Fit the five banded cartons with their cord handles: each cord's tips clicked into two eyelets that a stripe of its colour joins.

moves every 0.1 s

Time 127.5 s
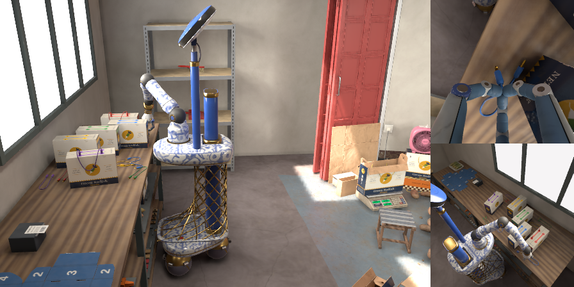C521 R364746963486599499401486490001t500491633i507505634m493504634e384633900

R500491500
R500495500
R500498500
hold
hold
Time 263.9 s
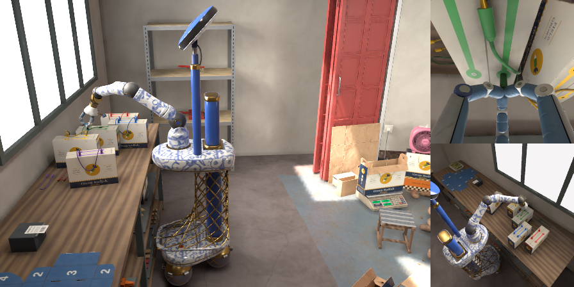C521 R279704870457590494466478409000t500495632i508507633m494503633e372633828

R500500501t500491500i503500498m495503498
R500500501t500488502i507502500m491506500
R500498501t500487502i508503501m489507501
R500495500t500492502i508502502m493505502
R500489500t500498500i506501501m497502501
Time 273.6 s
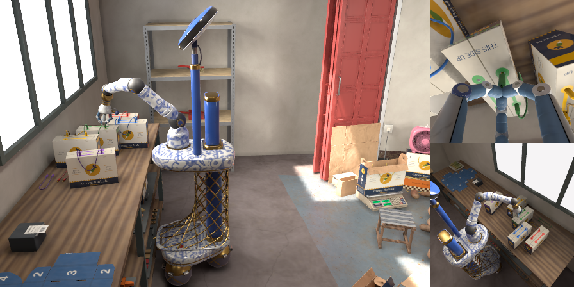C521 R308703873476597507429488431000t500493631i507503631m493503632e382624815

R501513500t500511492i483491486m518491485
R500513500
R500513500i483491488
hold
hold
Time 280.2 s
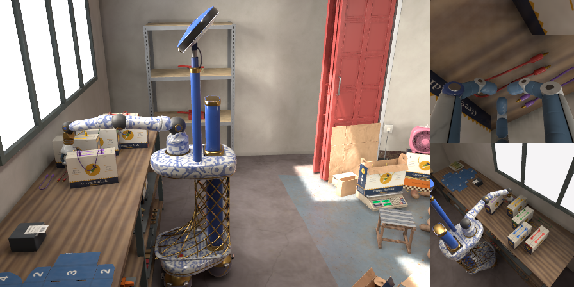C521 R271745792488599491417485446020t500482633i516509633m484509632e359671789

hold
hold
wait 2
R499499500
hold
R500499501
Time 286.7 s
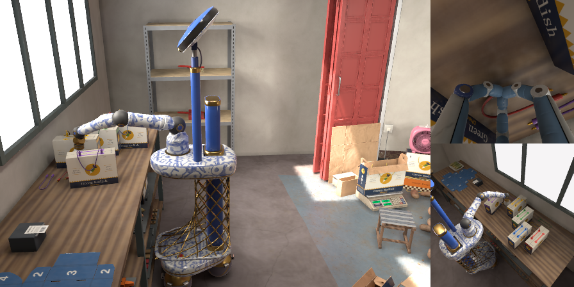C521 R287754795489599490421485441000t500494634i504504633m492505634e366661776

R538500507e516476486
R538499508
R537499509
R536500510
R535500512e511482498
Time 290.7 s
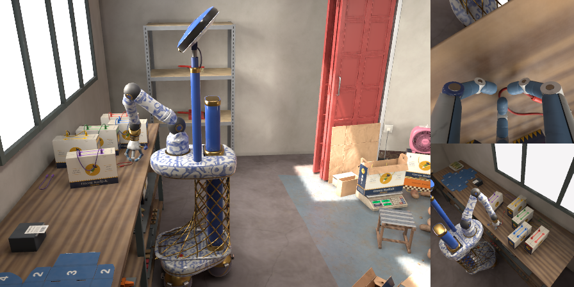C521 R363754833489599491421486441020t500482633i516509632m484509633e382626792

R500476500
R500470500
R500468500e526482492
R500468500e526485491
R500467500e526485493
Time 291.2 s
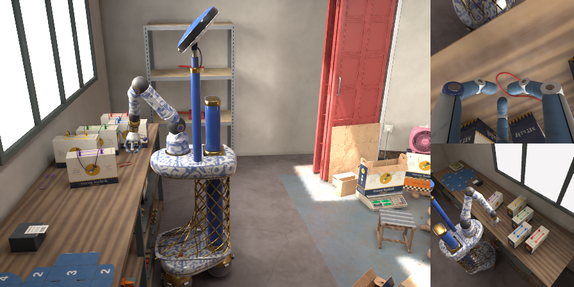C521 R363738833489599491421485441020t500482633i516509632m484509633e395616789

R500468500e525486495
R500476500e519491496
R500485500e511496498
R499493500e505498499
hold
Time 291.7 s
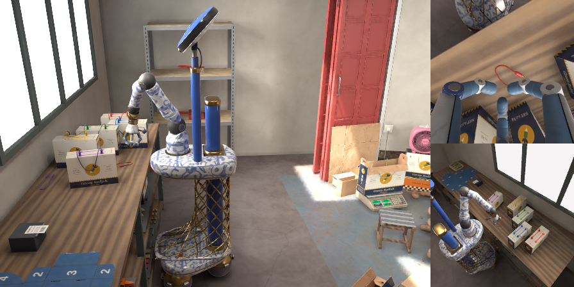C521 R363727833489599491421485441020t500482633i516509632m484509633e404611787

hold
hold
R500500500500503499500
R499501499500507498500
R497504498500512497500
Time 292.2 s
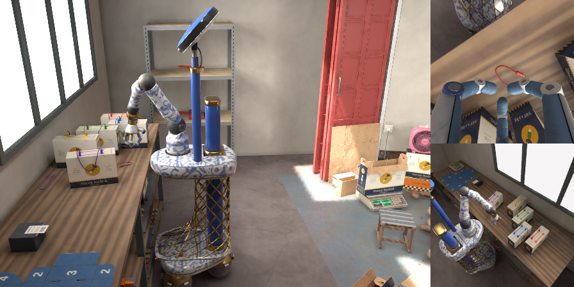C521 R362727832490599492416487447020t500482633i516509632m484509633e403612786

R497506498500517497500
R497507497500524496500e486515482
R496508496500529494500e484520477
R494510495500531494500e484522477
R494510495501531495500e485522478
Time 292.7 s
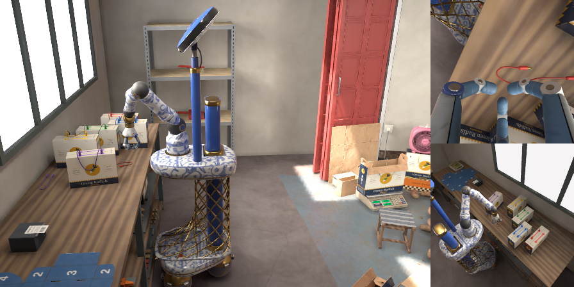C521 R360732830496600496400496495020t500482633i516509632m484509633e395621776

R495510496502532495500e486522479
R495510495502532495500e488523480
R495509495502532496500e489524481
R495509495503533496500e490524482
R495510496503533497500e491524483
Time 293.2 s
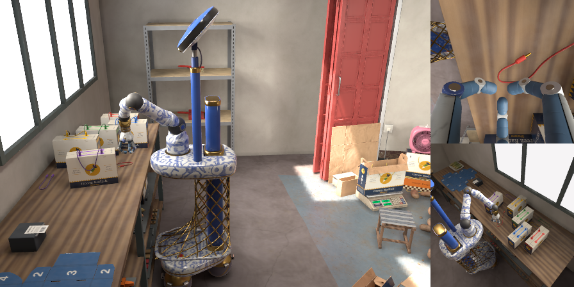C521 R357737828503600501416502554020t500482633i516509632m484509633e388634765

R495510496504532497500e492525484
R495509496504532497500e493525485
R495509495505532498500
R495510496505532498500
R495509496505530498500
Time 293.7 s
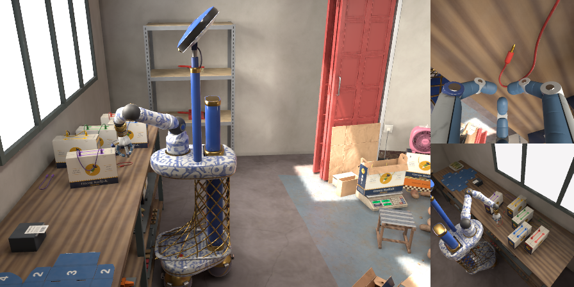C521 R355743826510599506462498593020t500482633i516509632m484509633e385647757

R496508496505526499500e497521490
R497506497504521499500e498518491
R498504498503514499500
R499502500502508500500
R500501500501504500500
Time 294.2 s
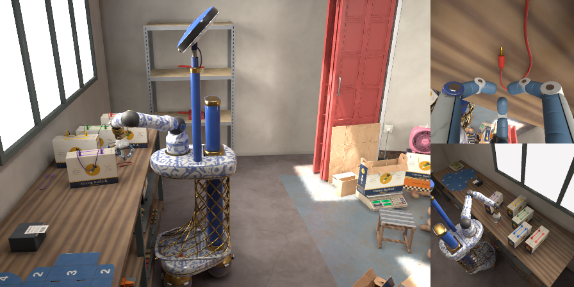C521 R354745825514599509491492599020t500482633i516509632m484509633e384655753

hold
R500500500
hold
R500500500
R500505500
R500510499499500501500
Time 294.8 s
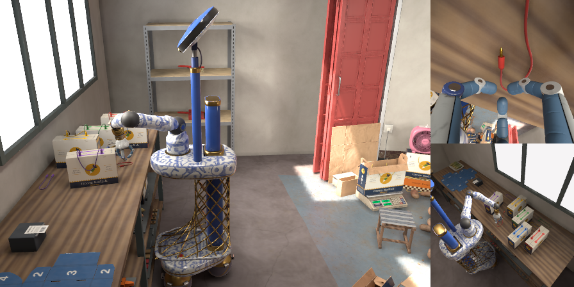C521 R354747824514599509491492599020t500482633i516509632m484509633e383656753

R499517498
R499522498
R499521498e495513499
R500516499e497511498
R500510500
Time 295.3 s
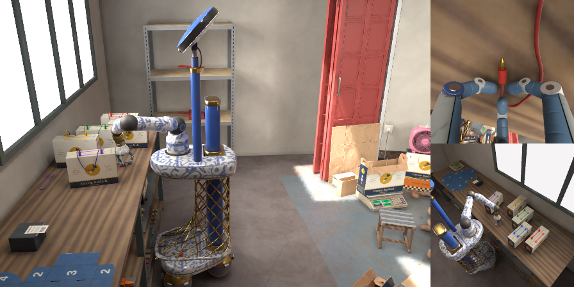C521 R353757824513599509491493599020t500482633i516509632m484509633e381661753

R500505500
R500502500
hold
hold
Rt500505500i496498500m504497500
hold
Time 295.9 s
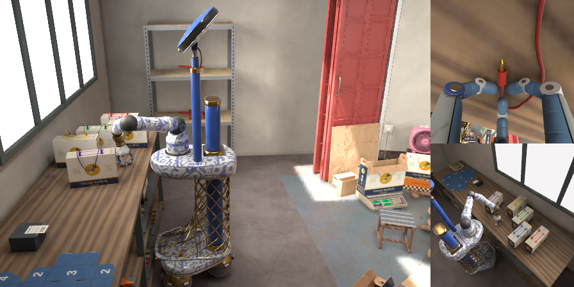C521 R353758824513599508491493599017t500484633i514508632m486508632e380662753

R500501499t500505500
Rt500505500i496498501m504498501
Rt500504500i496498500
Rt500504500i496498500m503498501
Rt500505500i495497500m499501501
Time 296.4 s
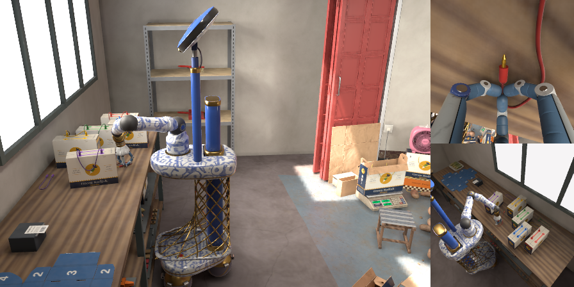C521 R353758823513599509491493599005t500491633i509505633m489506632e381662753

Rt500505500
Rt500505499i495497499
Rt500502498i498498498m501499500
Rt500504497i495496496m504497498
Rt500506495i492494494m507496496
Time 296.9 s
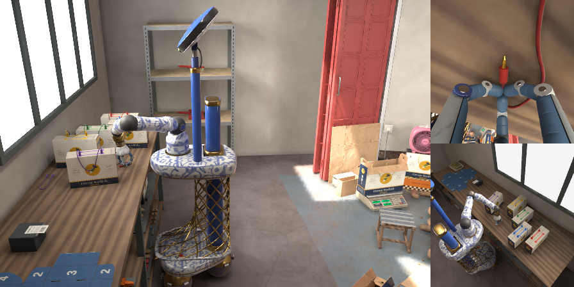C521 R353758823513599509491493599003t500492633i508506634m490506632e381662753

Rt500507495i491494493m508496495
hold
Rm504498498
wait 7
R500499500
R500495500
R500492501
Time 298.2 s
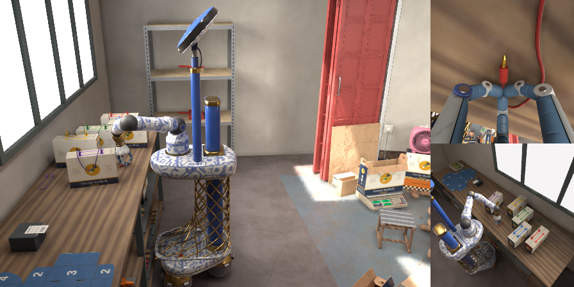C521 R353757823513599509491493599001t500493633i508506633m494504631e381661753

R500492500t500506496i492494494m502498498
R500489500t500504497i494495496m500499499
R500484500t500504498i495496497m499500500
R501480500e506492498
R501479500
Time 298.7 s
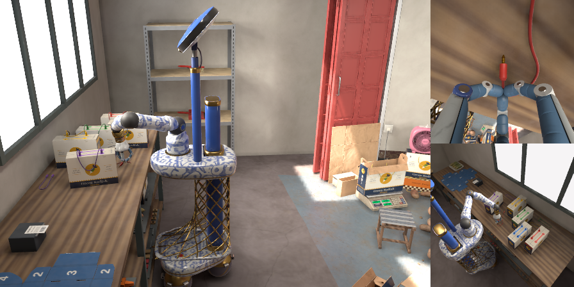C521 R353749823513599509491493599002t500493634i508506634m493505631e383657753

R500483500t500504497i494495496m501499499
R500488501
R500493500
hold
R500500500
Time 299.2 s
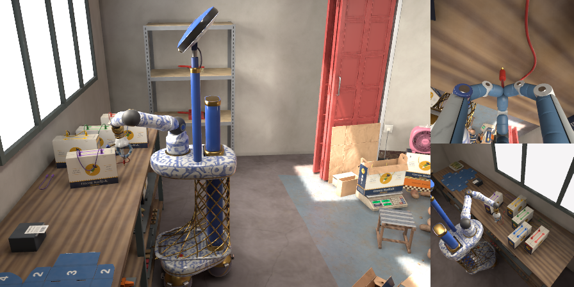C521 R353743823513599509491493599001t500493634i508506634m493505631e385654752

hold
hold
hold
hold
hold
hold
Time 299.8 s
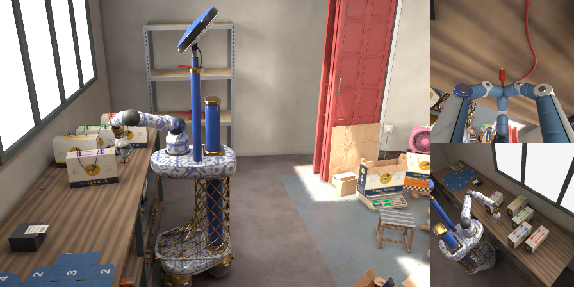C521 R353744823513599509491493599001t500493634i508506634m493505631e385654753

R495499497
R490498493
R485498489
R482499488
R490503494e498507498
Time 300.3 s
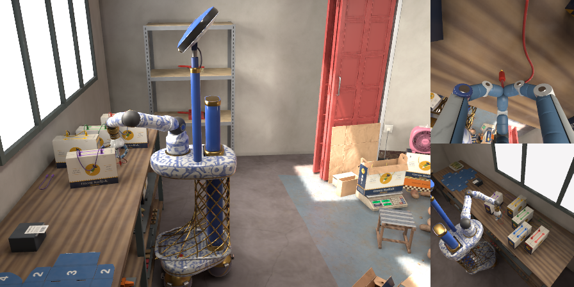C521 R346743819513599509491492599001t500493634i508506634m493505631e385655752

R501508502
R509510507
R512511508
R511513507
R509515506
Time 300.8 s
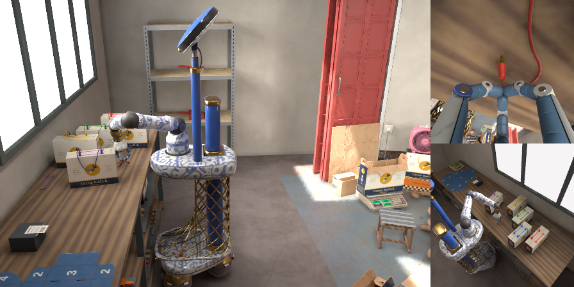C521 R351750822513599508491493599001t500493634i508506634m493505631e383657752

R506517505
R504517503
R503513501e497509499
R502509501
hold
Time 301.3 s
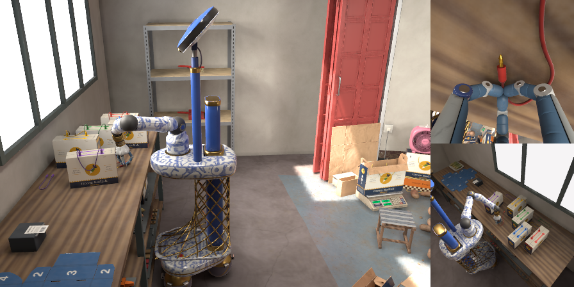C521 R353757823513599509491493599001t500493634i508506634m493505631e381661753

R500501500
hold
hold
hold
Ri495496496m500499500
Rt500500498i498497497m498500501
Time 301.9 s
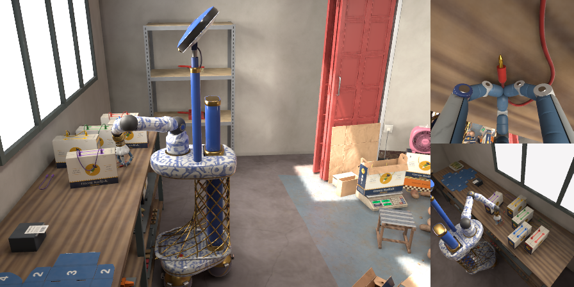C521 R353757823513599508491493599001t500493634i508506634m493505631e381662753

Rt500494498i503501498m495503501
Rt500490500i507503499m492504502
Rt500490499i508504499
Rt500494500i506503500
R500500501m498501500
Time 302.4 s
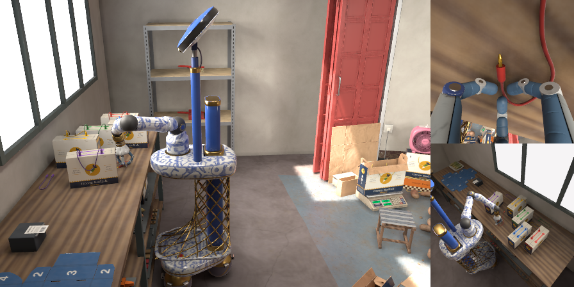C521 R353757823513599508491493599019t500482632i515509632m485508633e381662753

hold
hold
hold
R500499500
R500498500
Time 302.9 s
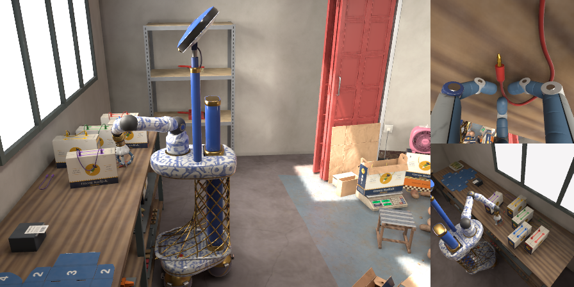C521 R353757823513599508491493599021t500482632i516509632m485509633e381662753

R501496500
R501493500
R500488500
R500482500
R500478500
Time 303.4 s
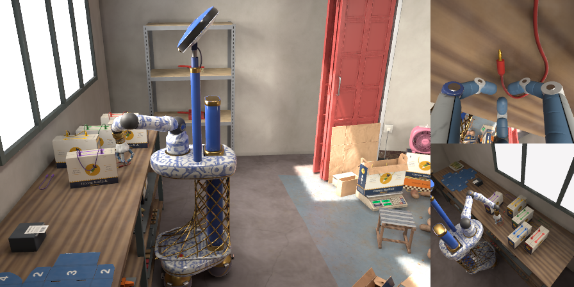C521 R353751823513599508491493599021t500482632i516509632m485509633e382658753

R500480500e506492498
R500486500
R500493500
hold
hold
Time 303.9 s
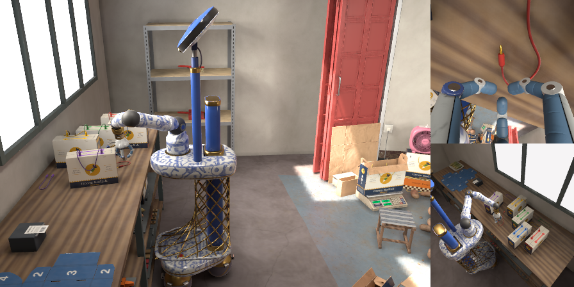C521 R353745823513599509491493599021t500482632i516509632m485509633e384655752

R499505500501499499500
R498511499502498498500
R497518498503496496500
R497523498504495495500
R497521498503497497500e496520496
